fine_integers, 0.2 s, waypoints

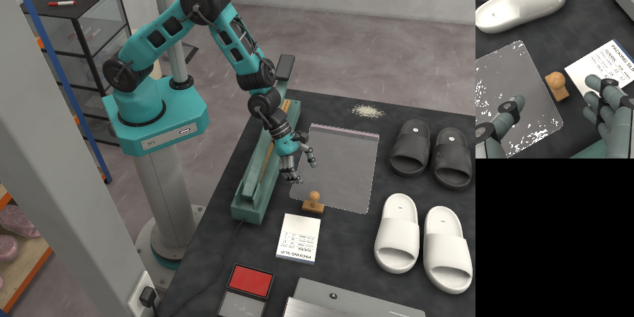R 503 330 138, 60 22 -77, 35 -94 0, 62, tips 0 -39 122, 19 38 123, 0 38 123, -19 38 123. Camera 1120 -118 989, -64 26 -72, 44 90 -7
50327,33020,13784,-28039,-5053,-10176,6199,0,-3925,12209,1934,3754,12309,0,3754,12309,-1935,3754,12309

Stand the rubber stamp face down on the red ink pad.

51090,33293,12560,-28061,-4996,-10187,5507,0,-3577,12209,1935,3303,12309,0,3303,12309,-1935,3303,12309
